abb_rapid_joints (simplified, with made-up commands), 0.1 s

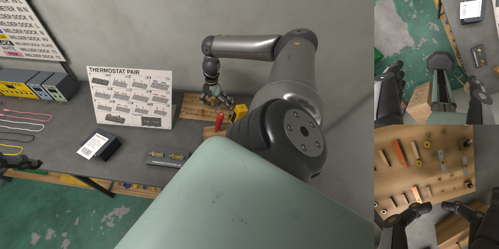R joints 114 86 -129 91 -83 -2 -105, 353 -610 82, -14 -6 -99, -93 -34 15, 16, tips 0 -17 129, 23 103 129, 0 16 131, -23 102 129. L joints 147 28 -111 120 -71 47 -89, 398 102 402, 0 0 -100, 0 -100 0, 126, tips 0 76 145, 23 -74 147, 0 -74 147, -23 -74 147. Torso joints 768. Base. Head -52 52. Camera 100 -61 667, 38 -48 -79, -79 -62 0
T_ROB_R: MoveAbsJ [113.9,86.2,-128.9,91.5,-83.1,-2.0,-104.9], v10, fine, tool0;
T_ROB_R: g_MoveTo 15.5;
T_ROB_R: Set_thumb [0.0,-17.4,129.1];
T_ROB_R: Set_index [23.0,102.7,128.8];
T_ROB_R: Set_middle [0.0,15.8,130.6];
T_ROB_R: Set_ring [-23.0,102.5,129.1];
T_ROB_L: MoveAbsJ [147.2,27.8,-110.7,119.8,-71.2,47.1,-89.3], v10, fine, tool0;
T_ROB_L: g_MoveTo 126.1;
T_ROB_L: Set_thumb [0.0,75.7,144.9];
T_ROB_L: Set_index [23.0,-74.0,146.6];
T_ROB_L: Set_middle [0.0,-74.0,146.6];
T_ROB_L: Set_ring [-23.0,-74.0,146.6];
Set_torso [767.8];
Set_base [0.0,0.0,0.0];
Set_head [-52.0,52.1];

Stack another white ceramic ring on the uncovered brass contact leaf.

T_ROB_R: MoveAbsJ [112.3,88.0,-126.9,78.5,-81.6,1.0,-103.4], v600, fine, tool0;
T_ROB_R: g_MoveTo 15.2;
T_ROB_R: Set_thumb [0.0,-17.3,129.2];
T_ROB_R: Set_index [23.0,102.8,128.7];
T_ROB_R: Set_middle [0.0,15.9,130.9];
T_ROB_R: Set_ring [-23.0,103.1,128.4];
T_ROB_L: MoveAbsJ [147.2,27.7,-110.7,119.7,-71.3,47.2,-89.4], v10, fine, tool0;
Set_base [0.2,0.1,0.0];
